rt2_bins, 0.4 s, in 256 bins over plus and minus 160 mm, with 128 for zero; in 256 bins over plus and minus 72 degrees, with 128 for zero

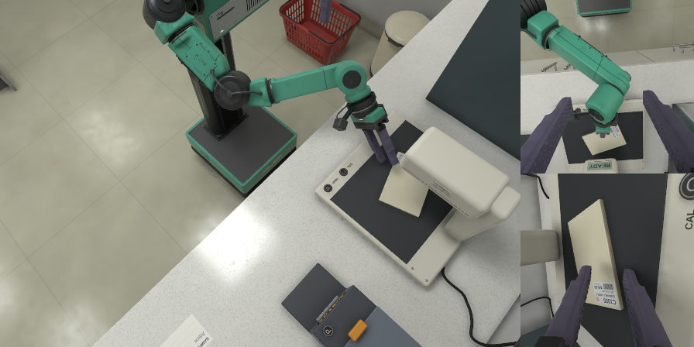R 681 -41 976, 75 -11 -65, -64 9 -76, 36. L 436 -3 1274, 0 0 -100, 0 100 0, 80. Camera 751 -511 1777, -31 25 -92, 71 70 -5

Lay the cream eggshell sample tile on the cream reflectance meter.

0 77 135 151 128 128 128 142 128 128 128 128 128 128 0
